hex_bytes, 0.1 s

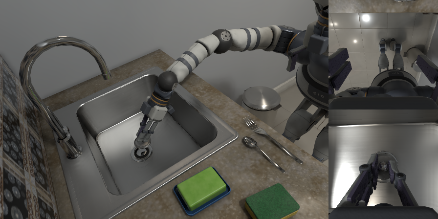R -183 621 545, -54 79 -29, -47 0 88, 19. L 326 389 466, 1 100 1, -51 0 86, 120. Camera 1453, -11 67 73, 99 16 0

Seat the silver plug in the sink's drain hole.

7F380180F800800800FF97F0801830800800800000
